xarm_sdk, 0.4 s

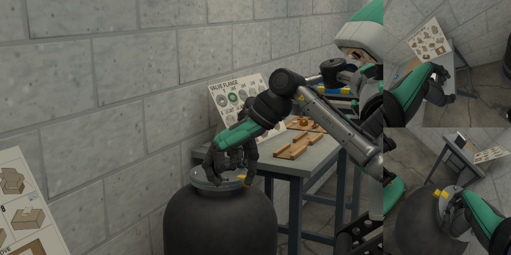R 470 -201 32, -1 1 -100, 17 98 1, 4, tips 16 34 106, 18 62 108, 7 45 62, -10 42 56, -22 41 51. L 340 399 231, 0 -1 -100, -99 -17 1, 44, tips 15 -17 125, 24 -76 125, 6 -77 125, -10 -40 66, -22 -39 60. Base. Camera 113 1223 567, 34 -90 -26, -94 -35 -3
right.set_servo_cartesian([470.4, -201.4, 31.7, 179.6, -0.6, 169.9])
right.set_gripper_position(39)
right.move_thumb(16.4, 34.0, 106.0)
right.move_index(18.2, 61.8, 107.9)
right.move_middle(6.7, 45.0, 62.5)
right.move_ring(-10.0, 42.2, 56.2)
right.move_little(-21.7, 41.5, 50.9)
left.set_servo_cartesian([339.6, 399.0, 231.3, 179.7, -0.4, -80.2])
left.set_gripper_position(391)
left.move_thumb(15.1, -17.2, 124.5)
left.move_index(23.8, -76.1, 125.4)
left.move_middle(6.4, -76.7, 125.4)
left.move_ring(-9.6, -40.4, 66.4)
left.move_little(-21.7, -39.5, 59.6)
base.move(0.0, 0.0, 0.0)

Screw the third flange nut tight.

right.set_servo_cartesian([470.2, -200.7, 32.4, 179.6, -0.2, 181.9])
right.set_gripper_position(52)
right.move_thumb(16.6, 32.4, 106.1)
right.move_index(18.0, 63.2, 108.0)
right.move_middle(6.7, 45.0, 62.8)
right.move_ring(-10.5, 41.7, 56.7)
right.move_little(-21.1, 40.7, 51.6)
left.set_servo_cartesian([339.0, 399.2, 231.4, 179.7, -0.4, -80.2])
left.move_thumb(15.1, -17.3, 124.5)
left.move_ring(-9.6, -40.4, 66.5)
left.move_little(-21.3, -39.5, 58.9)
base.move(0.0, 0.2, 0.0)
